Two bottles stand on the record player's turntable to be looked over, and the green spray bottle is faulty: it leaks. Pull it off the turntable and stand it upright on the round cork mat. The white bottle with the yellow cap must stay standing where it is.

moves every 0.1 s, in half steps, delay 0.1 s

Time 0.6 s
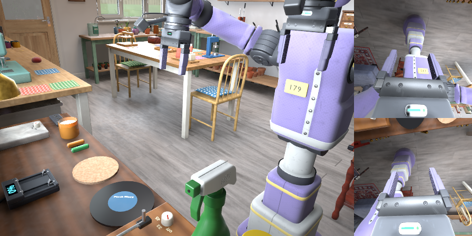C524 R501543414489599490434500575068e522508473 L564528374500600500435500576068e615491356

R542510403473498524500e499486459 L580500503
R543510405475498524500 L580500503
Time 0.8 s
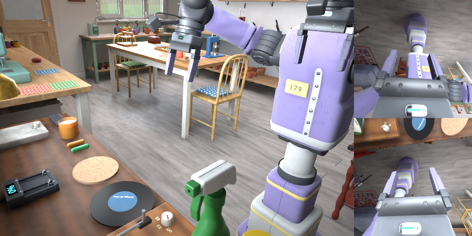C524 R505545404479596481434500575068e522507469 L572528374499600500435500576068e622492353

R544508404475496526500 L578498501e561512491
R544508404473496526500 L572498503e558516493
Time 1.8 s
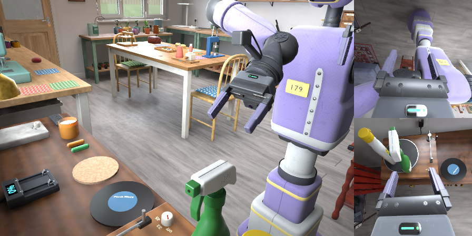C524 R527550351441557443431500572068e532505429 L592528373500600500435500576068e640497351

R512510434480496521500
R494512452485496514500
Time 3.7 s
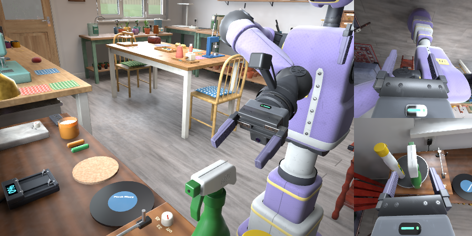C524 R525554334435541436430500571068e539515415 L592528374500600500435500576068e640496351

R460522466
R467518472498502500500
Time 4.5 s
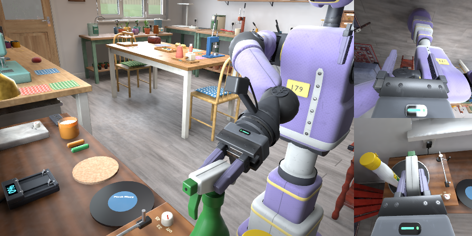C524 R514560324432541439433499574024e545526408 L592528374500600500435500576068e640496351

R501490506
R501478506
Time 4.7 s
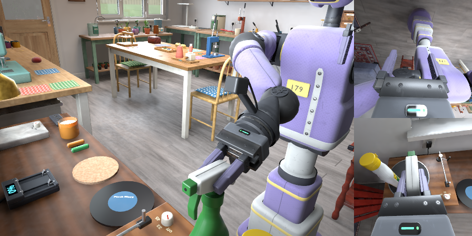C524 R514560324432541439433499574024e545526408 L592528374500600500435500576068e640496351

R501456506
R500438508498500500500
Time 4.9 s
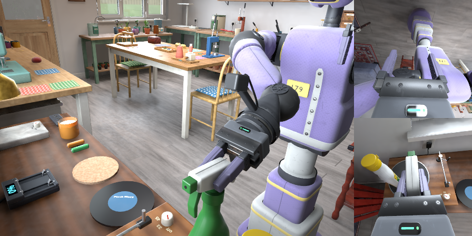C524 R514558324432541439433499574024e545525409 L592528374500600500435500576068e640496351

R493430516
R485434526498502500500
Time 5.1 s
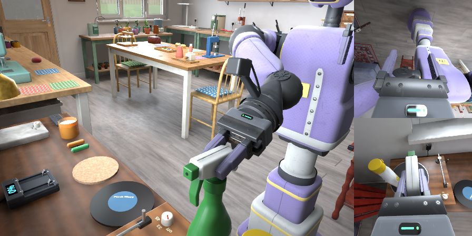C524 R514552324432541439433500574024e544521410 L592528374500600500435500576068e640496351

R469450544498504500500
R452468562498508500500
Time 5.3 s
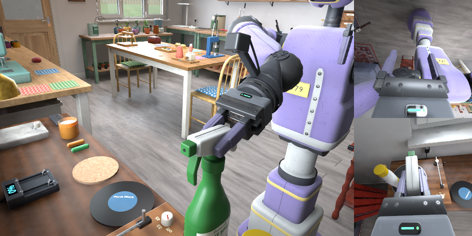C524 R513545327432541439433500574024e543516412 L592528374500600500435500576068e640496351

R440482579498510502500
R433494588498510502500
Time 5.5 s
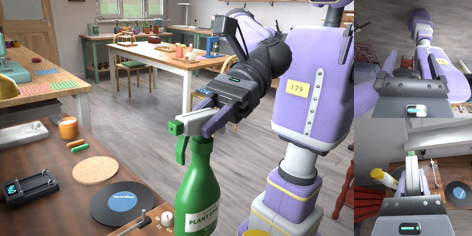C524 R508541333431541441435500576024e538513417 L592528374500600500435500576068e640496351

R432500591500510500500
R430500591500510498500
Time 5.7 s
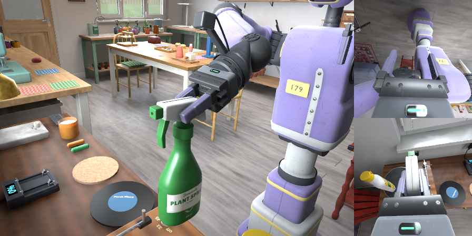C524 R501541342428540443438500578024e532510425 L592528374500600500435500576068e640496351

R430498589500512500500e467494565
R430500589500512500500e473496563
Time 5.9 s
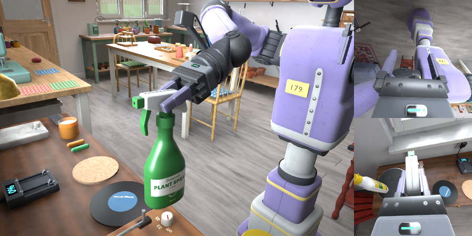C524 R493541352427541445440500580024e527509433 L592528374500600500435500576068e640496351

R432500591500510500500
R432500591500510500500
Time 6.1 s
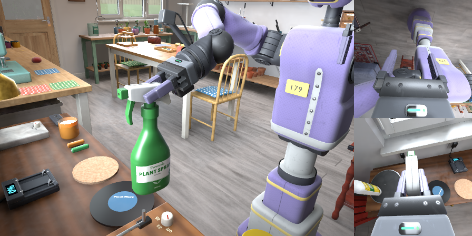C524 R486541361424541449444500583024e524508441 L592528374500600500435500576068e640496351

R430500591500512500500
R432502591500512500500
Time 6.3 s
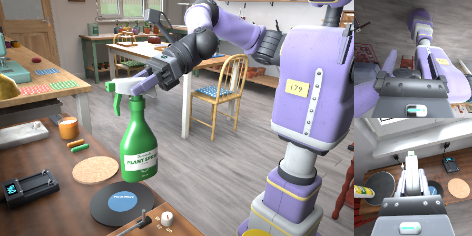C524 R478541371423541451446500584024e522508449 L592528374500600500435500576068e640496351

R433508588500512500500
R436518584500512500500e488532550 L502500502
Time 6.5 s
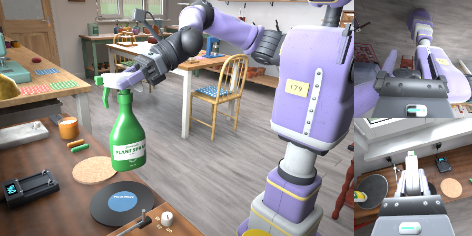C524 R470541380421541455450500587024e520510456 L592528374500600500435500576068e640496351

R440530581500512500500
R440538581500512500500
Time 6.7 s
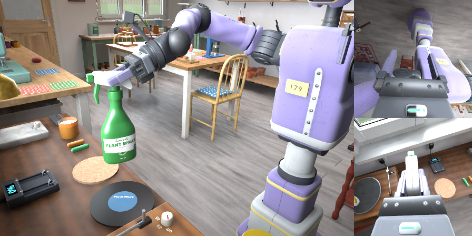C524 R463543390419541458454500589024e519513463 L592528374500600500435500576068e640497351

R443546578500512500500e495540532
R445550578500512500500e496542528
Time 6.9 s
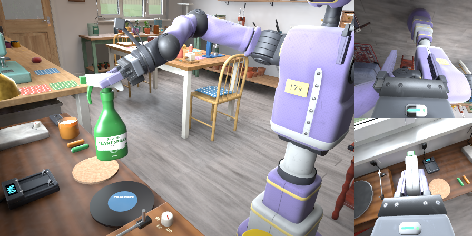C524 R456548398417541462458500591024e518517467 L592528374500600500435500576068e640497351

R445550578500512500500
R445550576500512500500
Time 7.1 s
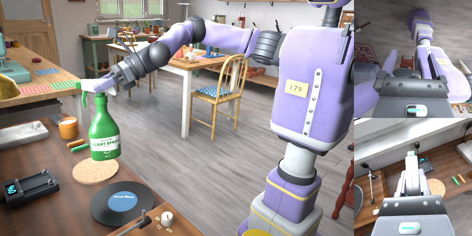C524 R449553407415540465462500592024e518522471 L592528374500600500435500576068e640497351

R450552570500512500500
R455554565502510498500
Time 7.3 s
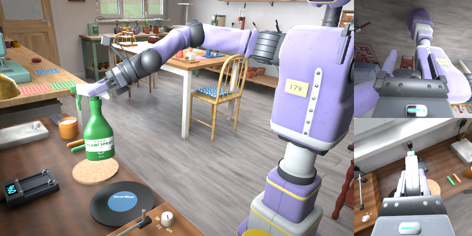C524 R442559415414540469466500594024e518525473 L592528374500600500435500576068e640496351

R465552553502508498500
R476546538500506500500
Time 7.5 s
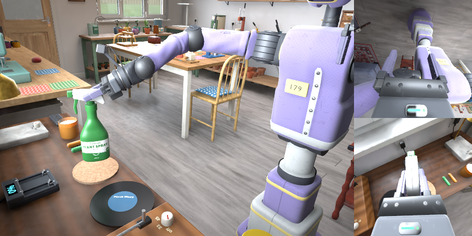C524 R437566423413541472470500595024e518529473 L592528374500600500435500576068e640497351

R487534525
R497520513
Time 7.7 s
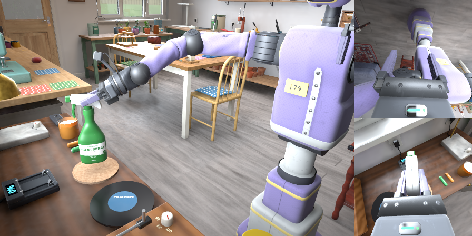C524 R433571428412540474472500596024e517532472 L592528374500600500435500576068e640497351

R501508506
hold
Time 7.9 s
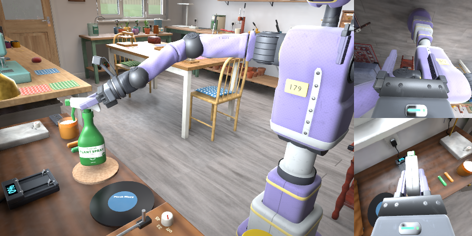C524 R432574429412541474472500596024e517534472 L592528374500600500435500576068e640497351

R506496499
hold
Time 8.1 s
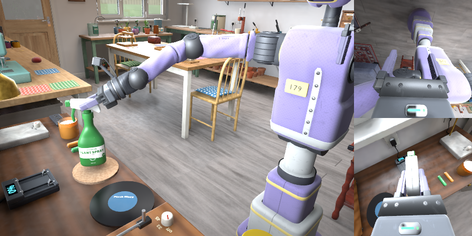C524 R432575430412541474472500596024e517534472 L592528374500600500435500576068e640497351

hold
R506504499
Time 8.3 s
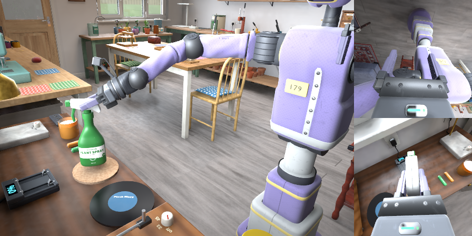C524 R432574429412541474472500596024e517534472 L592528374500600500435500576068e640497351

R508510498
R508518498502502500500
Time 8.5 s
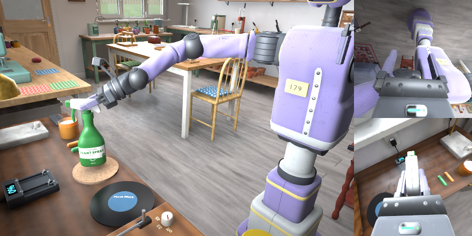C524 R432575429412541474472500596024e517534471 L592528374500600500435500576068e640497351

R510522498
R508516498e501528494
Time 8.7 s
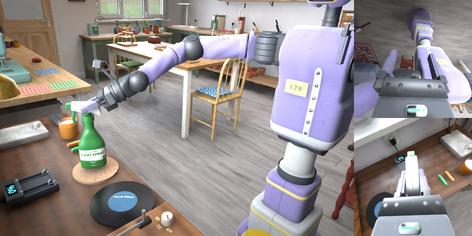C524 R432577429412541475473500596024e517536471 L592528374500600500435500576068e640497351

R506508501e502526498
Re502516498
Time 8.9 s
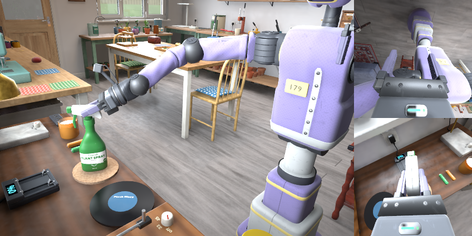C524 R433579428412541475473499596024e517538471 L592528374500600500435500576068e640497351

hold
hold
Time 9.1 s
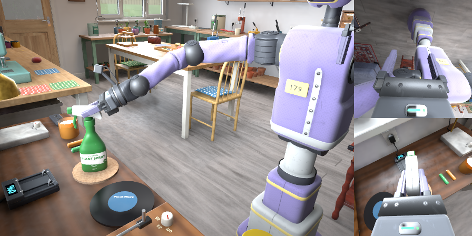C524 R433580429412541475473500596024e518540471 L592528374500600500435500576068e640497351

hold
R504502501500500500518
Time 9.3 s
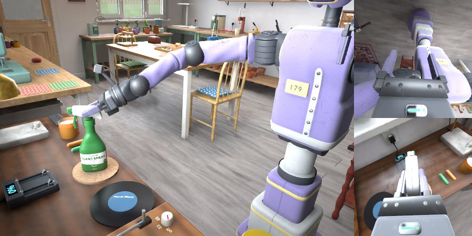C524 R433580429412541475473500596024e518540471 L592528374500600500435500576068e640497351

hold
hold
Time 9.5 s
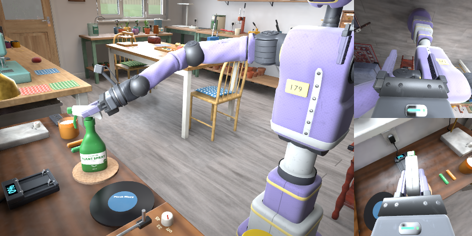C524 R433580429412540475473500596024e518540471 L592528374500600500435500576068e640497351

R504502499502500500500
hold
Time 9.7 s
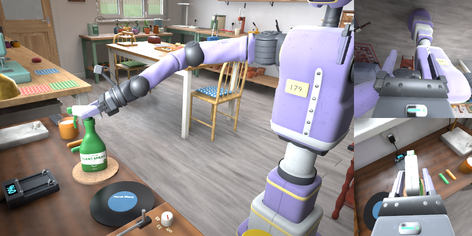C524 R433580429412541475473500596042e518540471 L592528374500600500435500576068e640497351

hold
R507494503500500500526
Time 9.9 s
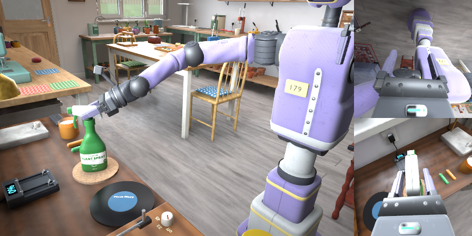C524 R433580429412541476473499596042e518540471 L592528374500600500435500576068e640497351

R511482502
R515468503
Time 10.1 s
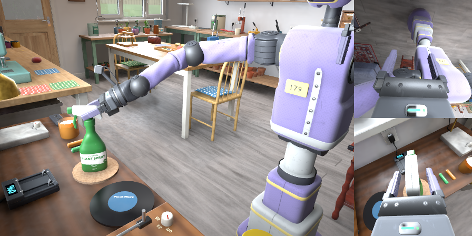C524 R433580429412541476473499596063e518540472 L592528374500600500435500576068e640497351

R524446507
R532426507
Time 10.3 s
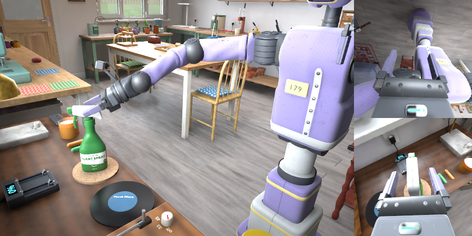C524 R435576429412541476473499596068e518538474 L592528374500600500435500576068e640497351

R535416509
R532418507
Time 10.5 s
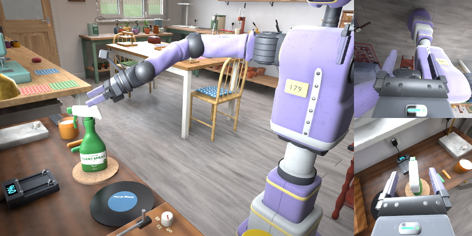C524 R438567430412541476473499596068e519534479 L592528374500600500435500576068e640497351

R526438507
R517460504
